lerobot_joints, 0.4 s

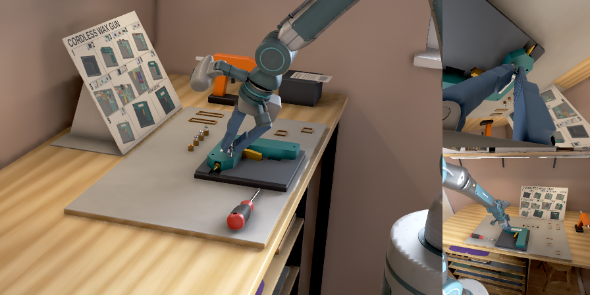R joints 12 13 124 -13 19 73, 533 -130 76, 39 -16 -91, 89 31 33, 7. Torso joints 116. Base. Camera 201 1349 628, 22 -91 -35, -97 -25 5
{"j1.pos": 12.4, "j2.pos": 12.9, "j3.pos": 124.0, "j4.pos": -13.3, "j5.pos": 18.9, "j6.pos": 72.7, "grip.pos": 8, "t1.pos": 116.4, "forward.pos": 0.0, "left.pos": 0.0, "turn_left.pos": 0.0}

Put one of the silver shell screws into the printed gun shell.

{"j1.pos": 12.4, "j2.pos": 13.2, "j3.pos": 124.2, "j4.pos": -13.7, "j5.pos": 18.4, "j6.pos": 73.1, "grip.pos": 0, "t1.pos": 116.4, "forward.pos": 0.0, "left.pos": 0.1, "turn_left.pos": 0.0}
